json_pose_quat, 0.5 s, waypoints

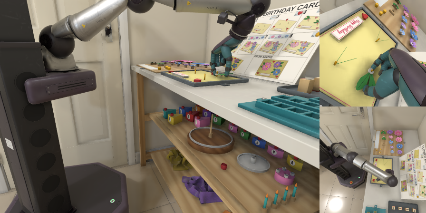R 359 -528 807, -3 -5 -100, 53 85 -5, 28, tips 15 15 124, 15 73 125, 7 44 71, -9 41 63, -22 40 57. Base. Camera -352 -697 901, 81 50 -31, 52 -85 0
{"arm": {"position": [0.359, -0.528, 0.807], "rotation": [0.006, -0.277, -0.960, 0.026], "gripper": 0.028, "thumb": [0.015, 0.015, 0.124], "index": [0.015, 0.073, 0.125], "middle": [0.007, 0.044, 0.071], "ring": [-0.009, 0.041, 0.063], "little": [-0.022, 0.040, 0.057]}, "base": [0.000, 0.000, 0.000]}

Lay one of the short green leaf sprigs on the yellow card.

{"arm": {"position": [0.360, -0.528, 0.809], "rotation": [0.006, -0.277, -0.961, 0.027], "gripper": 0.032, "thumb": [0.015, 0.012, 0.124], "index": [0.015, 0.076, 0.125], "ring": [-0.010, 0.041, 0.063], "little": [-0.021, 0.040, 0.057]}}
